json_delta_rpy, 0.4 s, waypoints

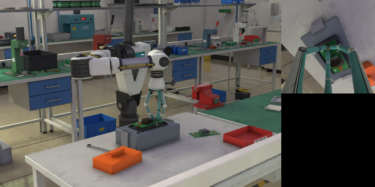R 404 -210 109, 0 0 -100, 41 -91 0, 9, tips 0 -11 199, 10 5 199, -10 6 199. Base. Camera 1605 -1598 671, -67 71 -23, 73 68 -1

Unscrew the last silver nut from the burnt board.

{"arm": {"position": {"x": 0.0, "y": -0.2, "z": -1.1}, "rotation": {"roll": -0.1, "pitch": -0.1, "yaw": 60.7}, "grip": 0.00, "thumb": {"thumb_x": 0.0, "thumb_y": 4.7, "thumb_z": -1.3}, "index": {"index_x": -6.4, "index_y": -3.8, "index_z": -2.2}, "middle": {"middle_x": 5.4, "middle_y": -2.5, "middle_z": -1.5}}, "base": {"forward": -0.1, "left": 0.2, "turn_left": 0.0}}
